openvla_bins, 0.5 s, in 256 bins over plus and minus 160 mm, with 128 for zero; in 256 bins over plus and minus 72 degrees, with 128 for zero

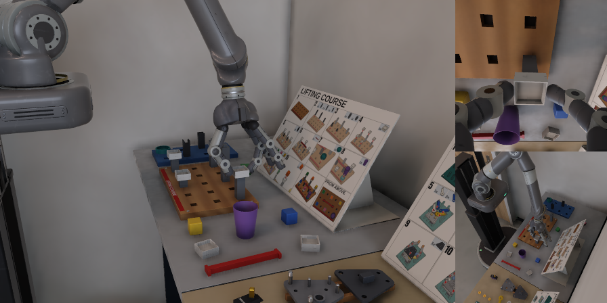R 32 39 1053, 10 98 15, 95 -14 28, 37, tips 0 -33 175, 30 99 175, 0 28 177, -30 99 175. Base. Camera 1282, -1 -95 -32

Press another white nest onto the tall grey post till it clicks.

130 122 122 128 129 128 85 128 125 129 128 147 114 128 133 129 128 146 115 128 128 128
